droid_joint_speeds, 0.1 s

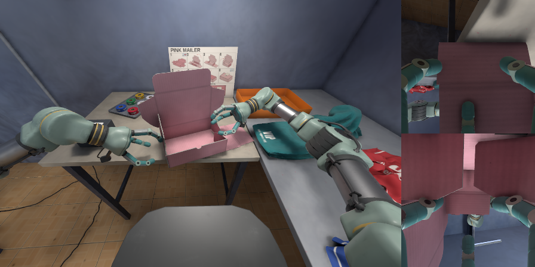R joints 77 31 -71 60 -68 103 3, 554 -77 946, -30 90 -32, -88 -13 45, 68, tips 0 -43 147, 34 23 146, -37 22 147. L joints 64 66 -54 129 -104 69 91, 436 166 932, 29 -67 -68, 69 64 -34, 77, tips 0 52 147, 39 -22 147, -38 -22 147. Torso joints 252. Base. Camera 108 0 1294, 74 -2 -67, -2 -100 0

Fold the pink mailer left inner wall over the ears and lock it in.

[0.00, 0.00, 0.00, -0.01, 0.00, 0.01, -0.01, 0.44, 0.000, 0.000, 0.000, 0.000, 0.000, 0.000, 0.000, 0.000, 0.000, 0.28, -0.32, -0.23, -0.03, -0.42, 0.31, 0.12, 0.29, 0.000, -0.021, 0.001, -0.017, 0.012, -0.001, 0.000, 0.000, 0.000, 0.000, 0.000, 0.000, 0.00]
